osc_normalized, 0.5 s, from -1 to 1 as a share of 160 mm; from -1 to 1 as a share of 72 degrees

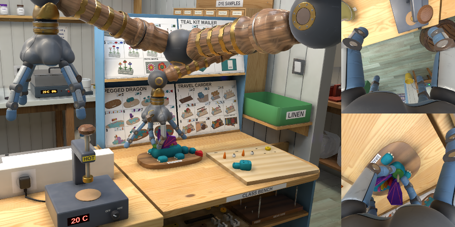R 780 -195 948, -2 1 -100, 88 -48 -2, 28, tips 0 -23 179, 139 0 163, -1 25 179, -141 0 162. L 676 449 1257, 0 0 -100, 0 -100 0, 195, tips 0 110 179, 110 0 179, 0 -110 179, -110 0 179. Base. Camera -66 1056 1490, 51 -82 -26, -84 -54 4

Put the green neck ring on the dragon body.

[0.002, 0.000, -0.009, 0.000, 0.000, 0.000, 0.68, 0.000, -0.016, 0.006, 0.000, 0.000, 0.000, -0.002, 0.026, 0.005, 0.002, 0.000, 0.007, 0.000, 0.000, 0.000, 0.000, 0.000, 0.000, -1.00, 0.000, 0.000, 0.000, 0.000, 0.000, 0.000, 0.000, 0.000, 0.000, 0.000, 0.000, 0.000, 0.000, 0.000, 0.000]
